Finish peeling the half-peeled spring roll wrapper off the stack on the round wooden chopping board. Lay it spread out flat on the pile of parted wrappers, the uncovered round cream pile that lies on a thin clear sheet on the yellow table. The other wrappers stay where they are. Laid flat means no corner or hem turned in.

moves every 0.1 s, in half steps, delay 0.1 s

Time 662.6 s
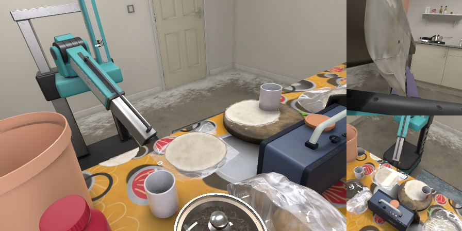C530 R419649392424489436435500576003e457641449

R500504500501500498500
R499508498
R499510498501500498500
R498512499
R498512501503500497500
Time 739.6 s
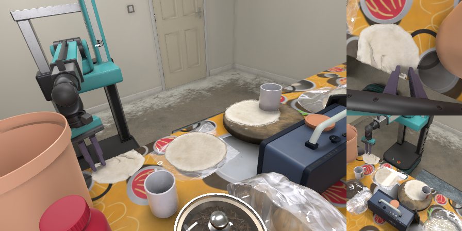C530 R421619386512598487426500433024e404549418

R500522500
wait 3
R500524500
R499524498502500499505
R497524497502502499500
R497524497502504499510
R495524495
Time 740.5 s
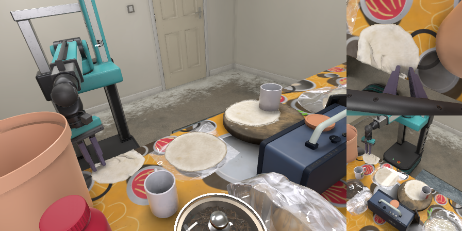C530 R421619386512598487426501433024e403549417

R495524495500502500506
R494524493500504500500
R494524493500504500506
R492524494
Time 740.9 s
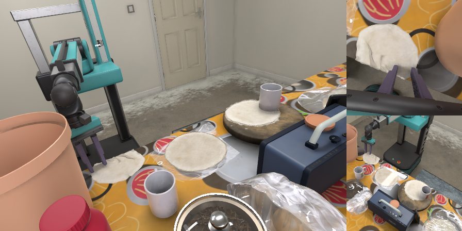C530 R420619385512598487424501435038e403549417

R494524493502502501507
R492524492502502501500
R493524491500502500507
R494524493500502500500
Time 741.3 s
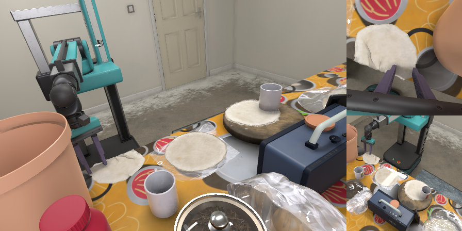C530 R420619385511599487423501436047e403549416

R494524493
hold
R495522495
hold
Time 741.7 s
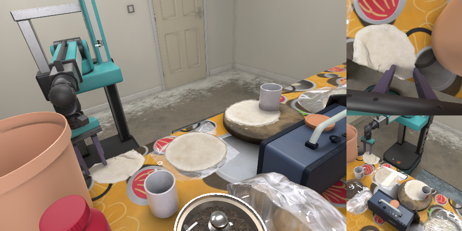C530 R419619384511598487423500437052e402549416

hold
R503496497
R507486496500502500506
R522470498499504498500
R534456501499508498540
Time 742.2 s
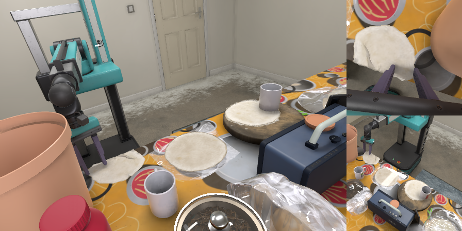C530 R420618384511599487422500437054e403547416

R548454499498516499500
R551462498496522499540
R550472501496518499537
R544480500498514499500
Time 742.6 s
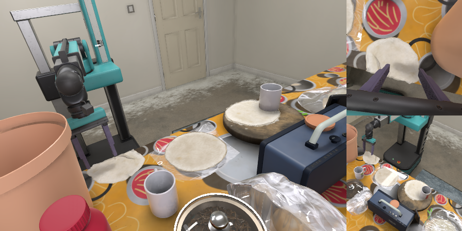C530 R428610384510598484416500445094e411541418

R527490499
hold
R500500500499500498500
hold
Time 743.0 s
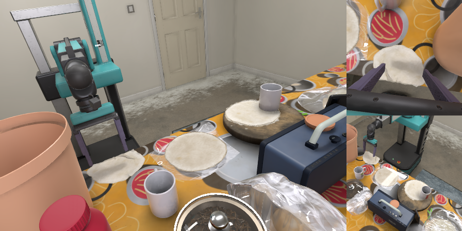C530 R434607383510598482413500451110e416538418

R500500500
hold
hold
R489500513
R477500529500500500483
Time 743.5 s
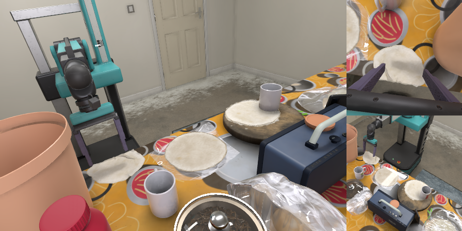C530 R434607384510598482413500451110e416538418

R471502545501502502500
R472508556502502501460
R480520562502502501500
R486532560502502499468
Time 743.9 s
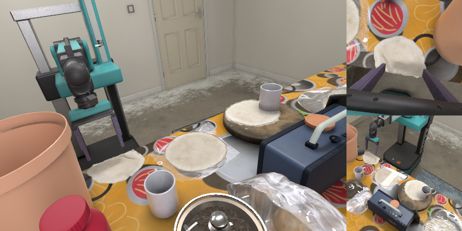C530 R429607392510598482413500452098e411539427

R494546552502504501500
R500556537
R505564524
R506564515
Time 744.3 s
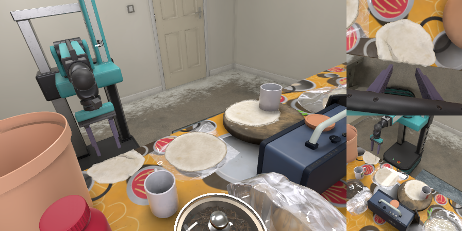C530 R427616403509598483412500453066e410546436

R504556507
R502544501
R503524495
R506508490
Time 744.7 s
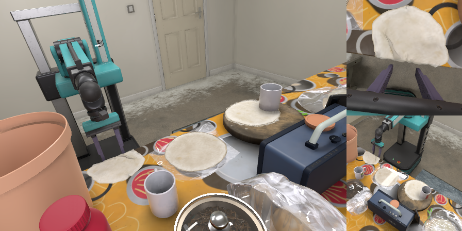C530 R428628405509598483412500453066e411556438

R505500488
R506500490
hold
hold
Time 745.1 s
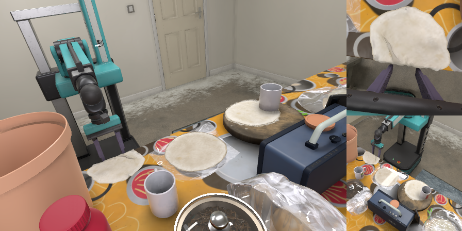C530 R429629403509598484412500453066e412556436

hold
R501500496
R504500491
R505500488
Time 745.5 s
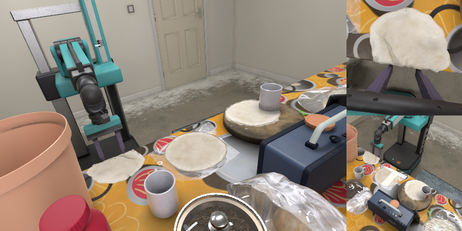C530 R430629402509598484412500453066e412557435

R506500490
R507500488
R508500485
R508500483
